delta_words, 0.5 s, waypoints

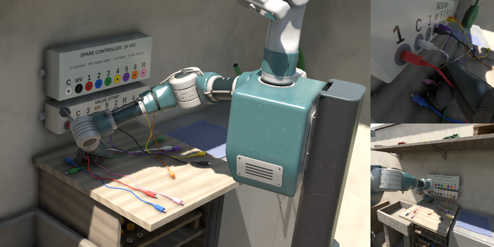R -242 869 1734, -37 88 28, 59 -1 81, 1, tips 18 36 105, 19 59 107, 7 44 63, -10 41 57, -22 41 51. Base. Camera 864, 3 38 92, 100 -9 0

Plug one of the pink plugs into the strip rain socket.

R right 22 up 13 near 10 ccw 1 close 1t501518491i503484491m500501500r500502500l500501500 B500500500
